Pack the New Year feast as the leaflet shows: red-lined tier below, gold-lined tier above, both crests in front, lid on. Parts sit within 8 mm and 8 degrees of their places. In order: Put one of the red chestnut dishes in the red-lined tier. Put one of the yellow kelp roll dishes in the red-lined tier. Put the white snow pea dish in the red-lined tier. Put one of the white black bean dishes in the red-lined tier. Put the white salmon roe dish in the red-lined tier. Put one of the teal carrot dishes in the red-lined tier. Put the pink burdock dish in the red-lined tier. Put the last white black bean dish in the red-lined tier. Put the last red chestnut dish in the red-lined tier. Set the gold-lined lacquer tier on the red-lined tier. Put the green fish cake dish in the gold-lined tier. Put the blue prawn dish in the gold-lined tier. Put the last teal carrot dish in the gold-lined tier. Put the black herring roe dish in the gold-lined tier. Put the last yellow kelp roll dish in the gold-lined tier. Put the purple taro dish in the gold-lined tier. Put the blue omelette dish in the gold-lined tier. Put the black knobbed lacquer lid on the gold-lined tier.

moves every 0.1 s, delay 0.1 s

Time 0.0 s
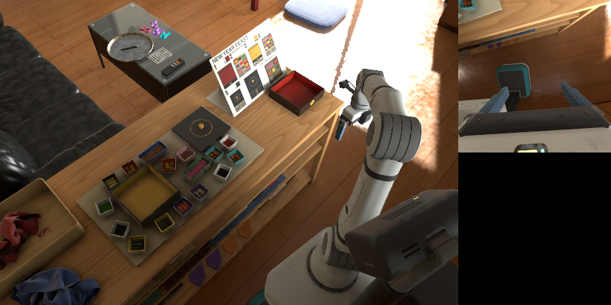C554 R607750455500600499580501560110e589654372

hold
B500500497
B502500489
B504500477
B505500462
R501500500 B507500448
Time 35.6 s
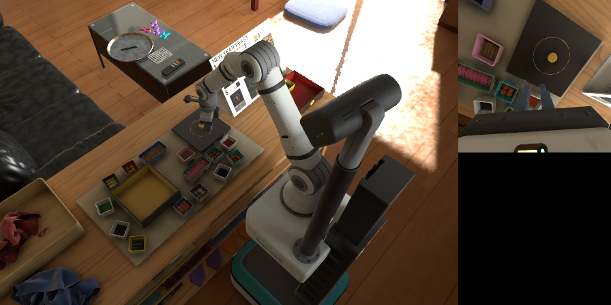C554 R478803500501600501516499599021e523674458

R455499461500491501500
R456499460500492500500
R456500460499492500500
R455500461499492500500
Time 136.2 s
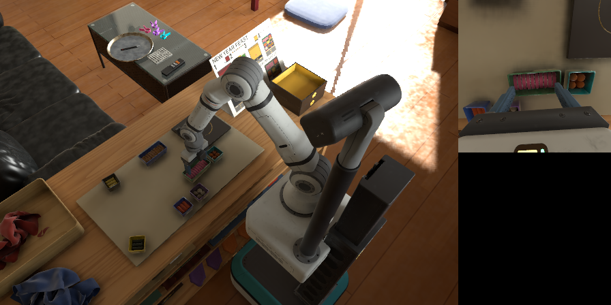C554 R467814459500600500564500577083e510674440

R501505500
R501505500501501500500
R500505500
R500506500500500500500
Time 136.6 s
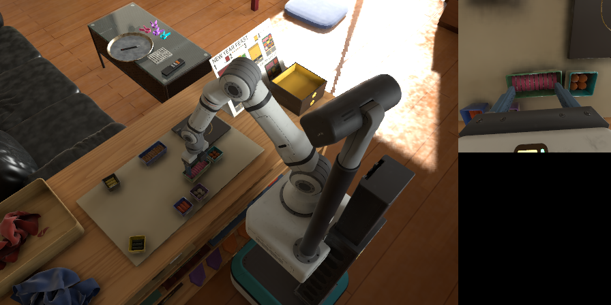C554 R468816459500600501564500576083e509675440

R500505500
R500505500
R500505500
R500505500500500500517
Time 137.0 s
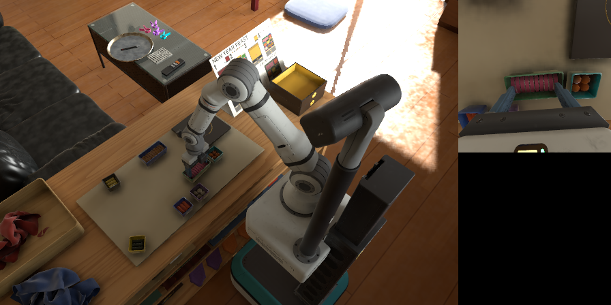C554 R468818459499600500564500577083e507676441

hold
R500501500
hold
hold
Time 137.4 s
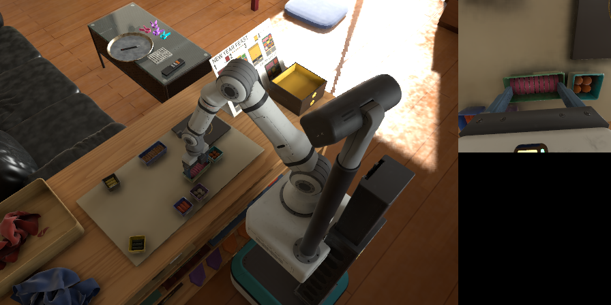C554 R468819459500600500564500577095e507677441

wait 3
R500493500
R501484500
R502469501
R504457504
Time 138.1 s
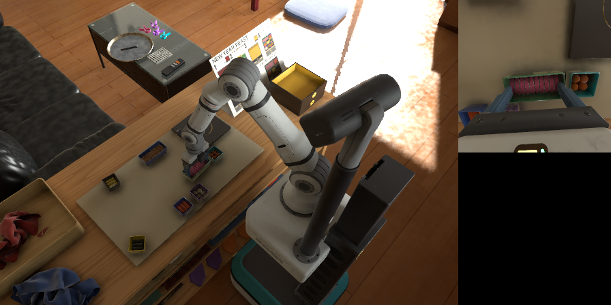C554 R468815459500600500564500577095e508675440

R511451513
R519453522500501499500
R527461532
R532470538500501500500
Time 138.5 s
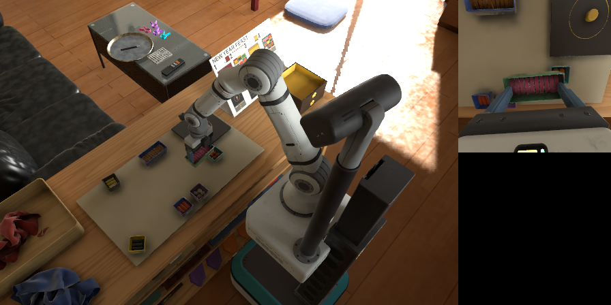C554 R475794468500600500565500576095e526663437

R536480542500501500500
R538487544
R538493545500501499500
R538497546
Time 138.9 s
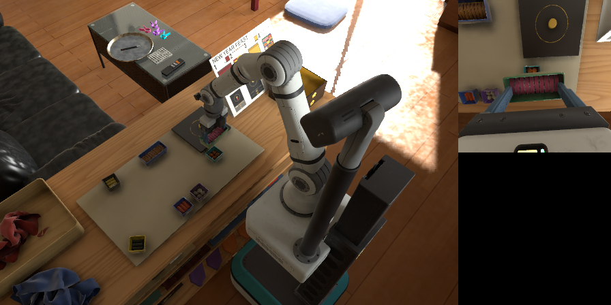C554 R488788483500600500565501576095e534661440

R539499546501501500500
R539500546501501500500
R539500546
R538500546500501499500
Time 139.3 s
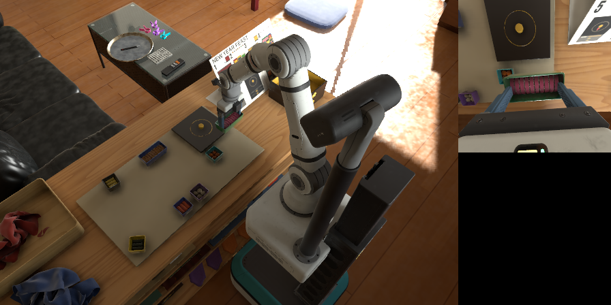C554 R506787504499600500566501575095e542662450

R538500547
R539500546501501499500
R539500546501502499500
R539500546
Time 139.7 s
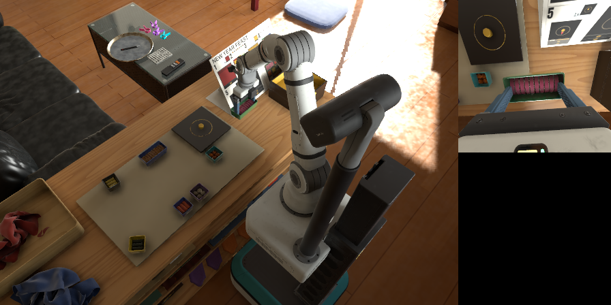C554 R521787523500600500568500573095e548665460

R538501546
R538501546500501500500
R538500546
R539500546
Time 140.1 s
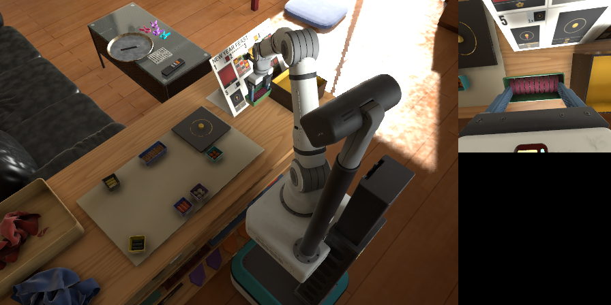C554 R535787540499600499569501573095e553669468

R539500545501501499500
R538500545
R538500546501501500500
R538501545
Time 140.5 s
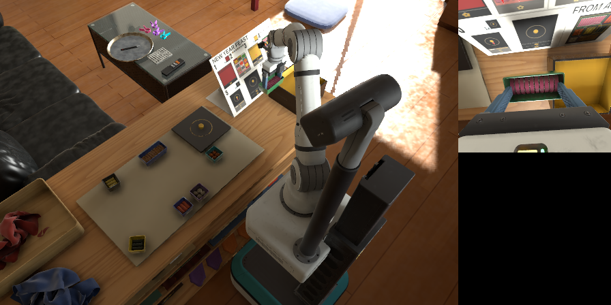C554 R551788559500600500570500572095e559677479

R536503542500501500500
R532505538
R523507529501501499500
R515508518
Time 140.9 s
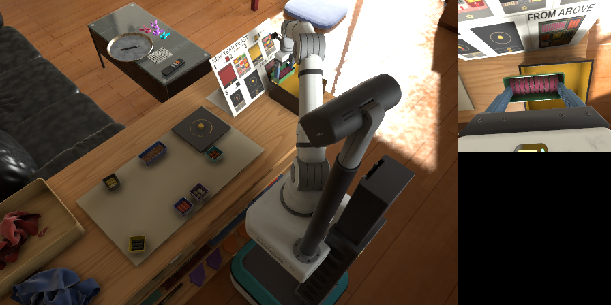C554 R565789576500600499570501571095e566689490

R507506508
R503504504
hold
hold
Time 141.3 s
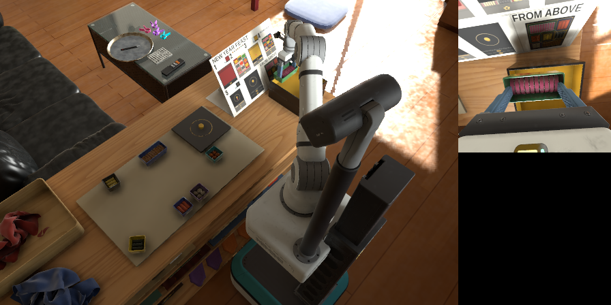C554 R568792579500600500571500571095e568694494

hold
hold
R500504499
R500509498
R501516498
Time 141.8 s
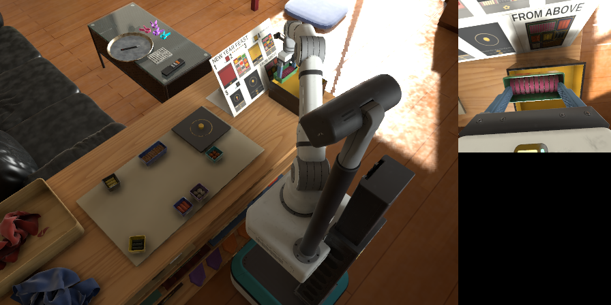C554 R568794579500600500571500571095e568694495

R500520500500501501500
R500522500
R500521500500500500500
R500517500
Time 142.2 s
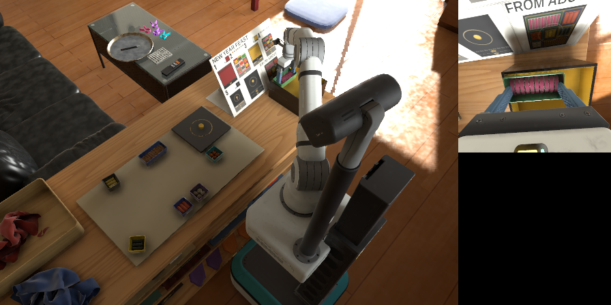C554 R568802579499600500571500570095e568697496

R500512500
R500507500
R500503500
R500501500
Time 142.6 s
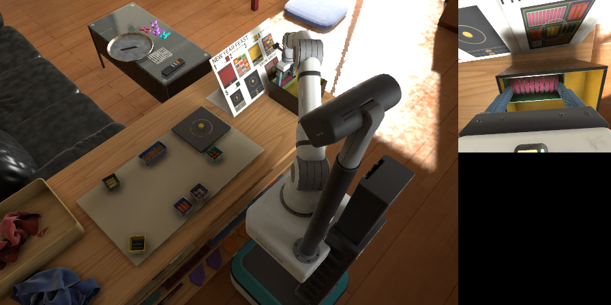C554 R568807579500600500571500570095e568700498

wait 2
R500500500500500500490
R500500500500500500490
R500500499500500500490
hold
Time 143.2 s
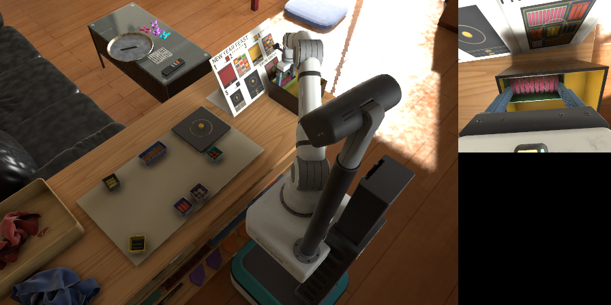C554 R568807579500600500571500571089e568700498

R500499500500500500497
hold
R500496500
R500490499
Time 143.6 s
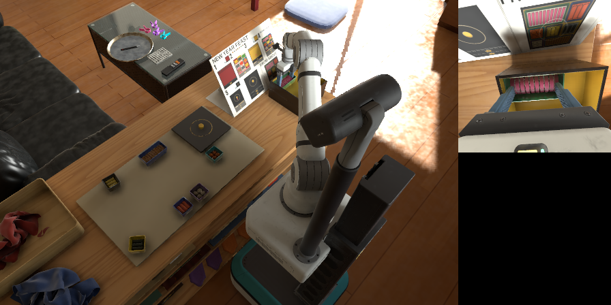C554 R568807579500600500571500571082e568700498

R499478498
R498465496
R490463485500500500460
R479472469500500500460
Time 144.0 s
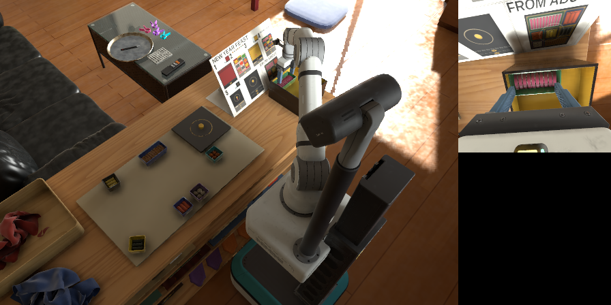C554 R567796578500600500571500571078e567692493

R470485457500500500460
R468494452500500500460
R468499451499499500466
R467500451
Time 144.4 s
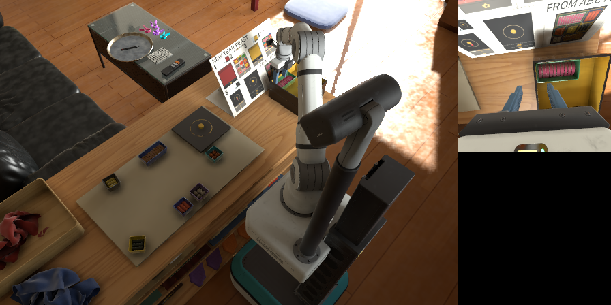C554 R557791562500600501571500570046e563681484

R466499452
R467499452500500500500
R468500452
R467500451
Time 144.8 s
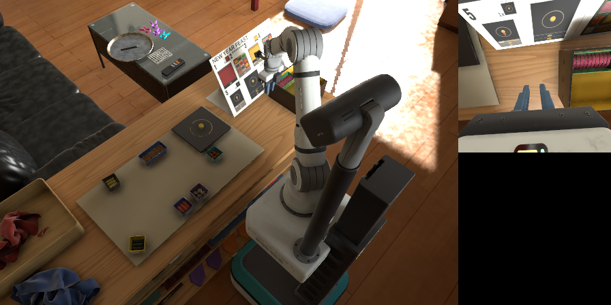C554 R543791542500600500570500571021e557671472

R467500451
R467500452
R467500452499499501500
R467500452
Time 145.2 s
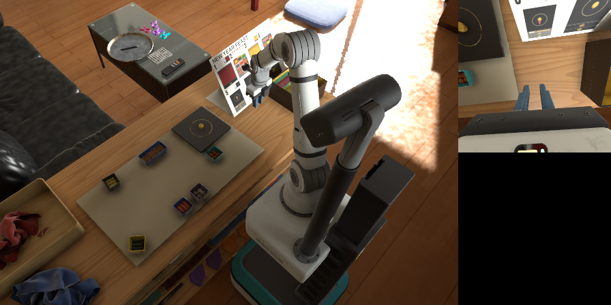C554 R530791522500600501570499571021e551665460

R467500451
R467500452
R467500452
R467500452
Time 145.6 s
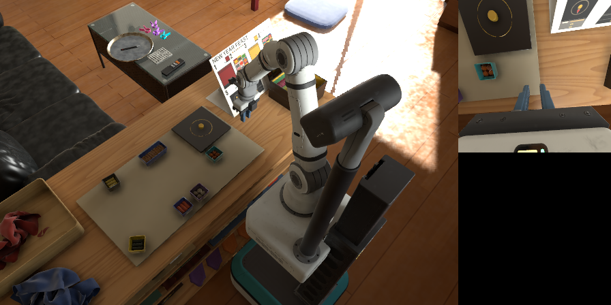C554 R516791502500600501570500572021e546660449

R466499451
R466499451
R466500452499499500500
R467500452
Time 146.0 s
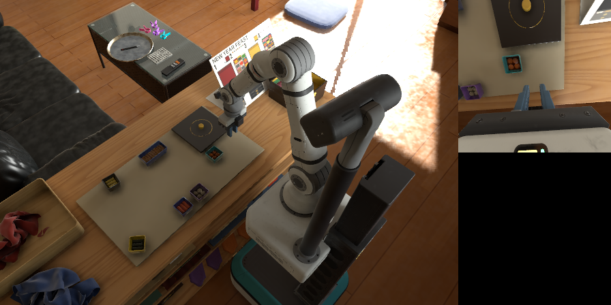C554 R502790482500600501570499572021e542658439

R467500452
R466500451
R466500451
R466500452499499501500
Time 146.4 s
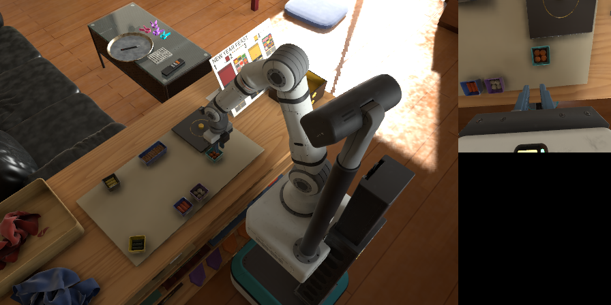C554 R489791462501600500569499572021e537658431

R466499452
R466499451
R465502451
R466506452
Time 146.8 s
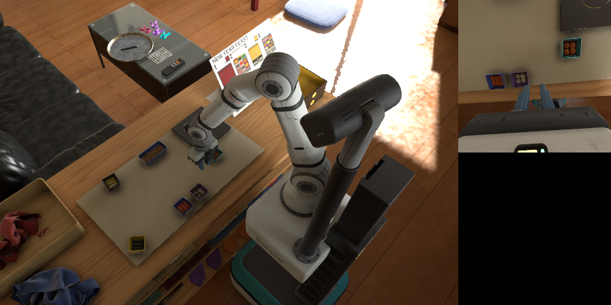C554 R476790442500600500569499573021e531658424

R467513454
R469522457
R473532464
R480540474
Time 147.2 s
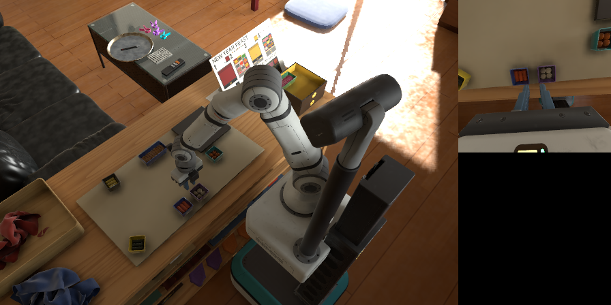C554 R463796423500600501569499573021e519663417

R487538484500499501500
R494530492
R497519497
R499510500
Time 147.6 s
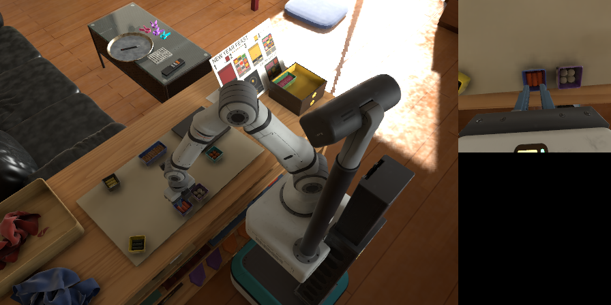C554 R457811414500600501568499573021e505673413

R499504501
hold
R500500500
hold
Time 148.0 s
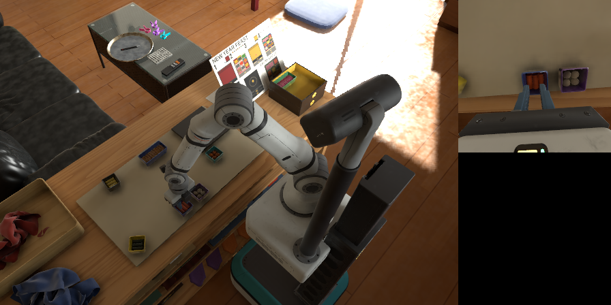C554 R457813415500600501568500573021e504673414

hold
R500501500
R500504501499500500500
R500505501
R501506502
R501506501
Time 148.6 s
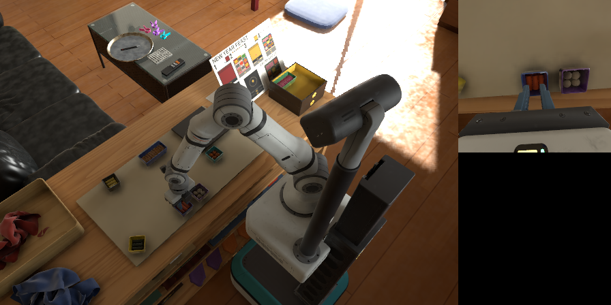C554 R457814415500600500568500573021e503674414

R501506501
R500506500
R500506500
R500505500500500500517
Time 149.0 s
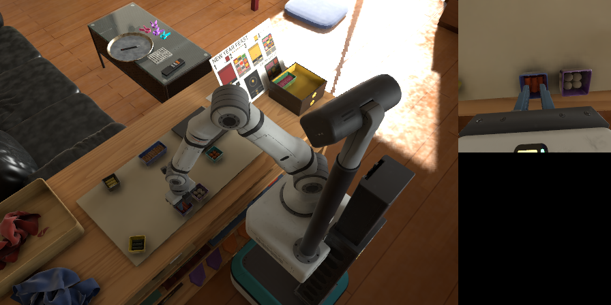C554 R457817415500600500568500573021e501676414

R500503500
R500502500
hold
hold
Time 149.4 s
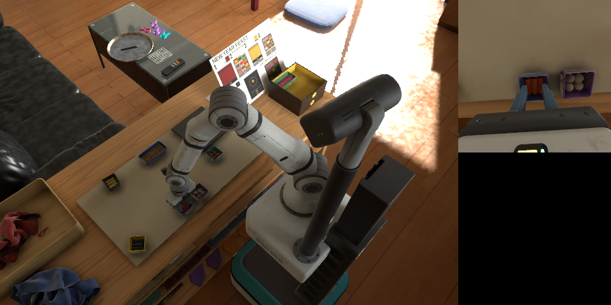C554 R457819415500600500568500573032e500677414

hold
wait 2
R500494500
R500486500
R501471501
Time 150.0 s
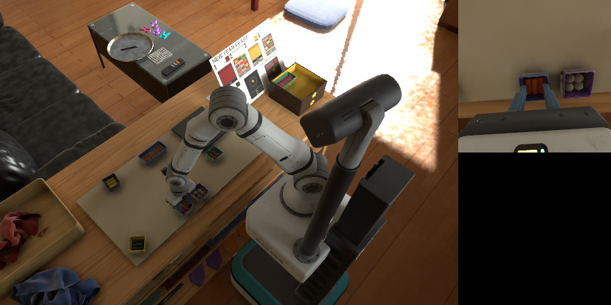C554 R457817415500600500568500573034e502675414

R504459504
R509453512
R515454521
R522462532
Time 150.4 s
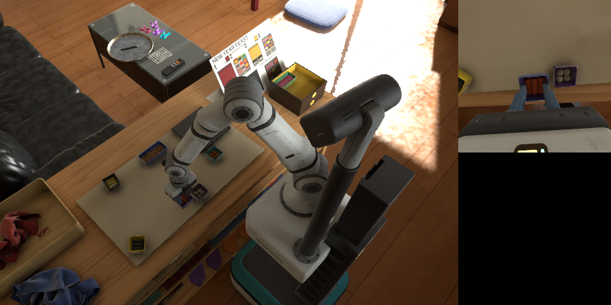C554 R459803417500600500568500573034e512667415

R528470538
R531480543
R532486545501501500500
R532492546
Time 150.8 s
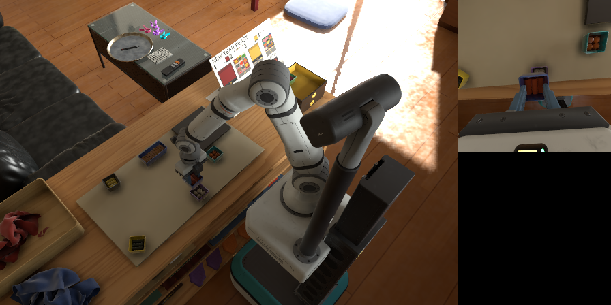C554 R471789434499600499568501573034e531658422

R533496547
R533499547
R533500547501500499500
R534500547
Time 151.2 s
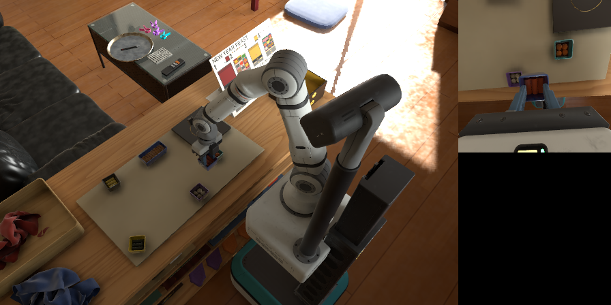C554 R482788451499600499569501573034e537657426

R534500548
R533500548
R533500548
R533500548
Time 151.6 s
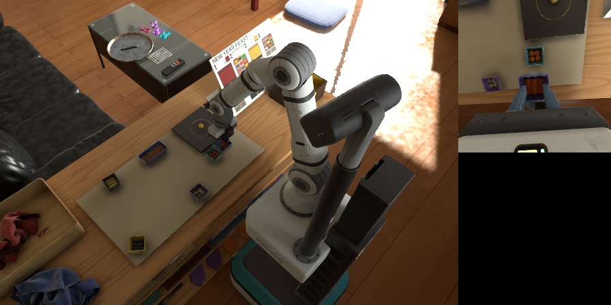C554 R496788470499600499569501573034e542656433

R533500548
R533501547
R534501547501501499500
R534500548
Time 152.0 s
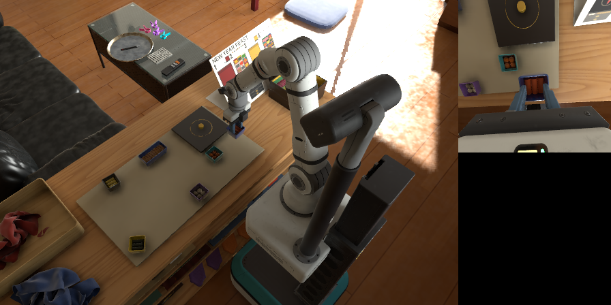C554 R510788490499600499569501573034e546658441

R533500548
R533500548
R533501548
R534500548
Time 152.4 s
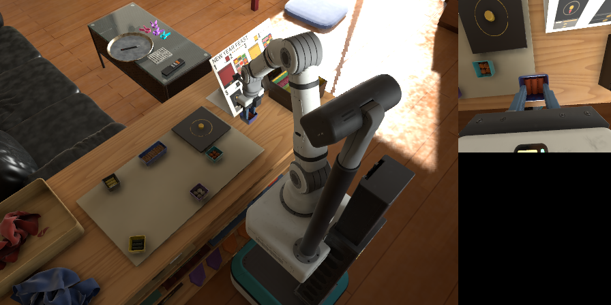C554 R525788511499600500569501572034e551661454

R534500547
R533500547
R533501548
R533501548
